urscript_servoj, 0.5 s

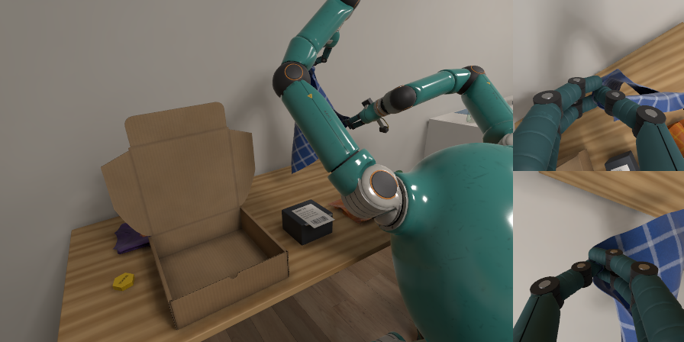R joints 148 57 -78 128 60 -88 -16, 522 -3 1074, 87 16 -47, -34 88 -32, 0, tips 0 -4 144, 12 -2 145, -12 3 147. L joints 168 56 -76 74 -94 109 -67, 553 145 1296, 69 13 -71, -26 -87 -42, 0, tips 0 4 145, 12 -4 147, -12 -6 145. Torso joints 323. Base. Camera -398 628 1362, 89 -25 -39, -30 -95 -9
servoj([2.5894, 0.9895, -1.3684, 2.2254, 1.0524, -1.5426, -0.2751]) # right
rq_move(255) # right
set_thumb([0.000, -0.004, 0.144]) # right
set_index([0.012, -0.002, 0.145]) # right
set_middle([-0.012, 0.003, 0.147]) # right
servoj([2.9351, 0.9831, -1.3244, 1.2990, -1.6473, 1.8961, -1.1707]) # left
rq_move(255) # left
set_thumb([0.000, 0.004, 0.145]) # left
set_index([0.012, -0.004, 0.147]) # left
set_middle([-0.012, -0.006, 0.145]) # left
set_torso([0.323])
set_base([0.000, 0.000, 0.0000])

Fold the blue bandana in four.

servoj([2.6325, 1.1131, -1.3613, 2.1641, 1.2080, -1.4632, -0.6171]) # right
set_thumb([0.000, 0.022, 0.127]) # right
set_index([0.012, -0.020, 0.134]) # right
set_middle([-0.012, -0.021, 0.134]) # right
servoj([2.9227, 0.9795, -1.3225, 1.3079, -1.6457, 1.9215, -0.8457]) # left
set_thumb([0.000, -0.023, 0.127]) # left
set_index([0.012, 0.020, 0.134]) # left
set_middle([-0.012, 0.013, 0.135]) # left
set_torso([0.324])
set_base([0.000, 0.000, -0.0001])
